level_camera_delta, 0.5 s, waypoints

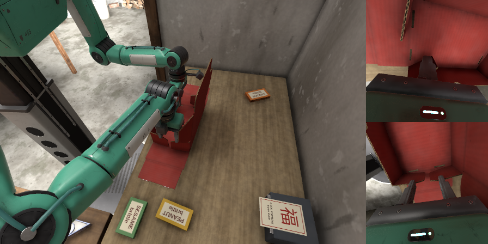R -70 551 377, 1 100 0, 95 0 -32, 53. L -40 586 580, -2 98 -18, -31 -18 -93, 0. Base. Camera 633, -3 78 63, 100 3 0

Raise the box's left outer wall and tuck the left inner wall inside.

R498514499500500501503 L551442568504499483552 B500500500
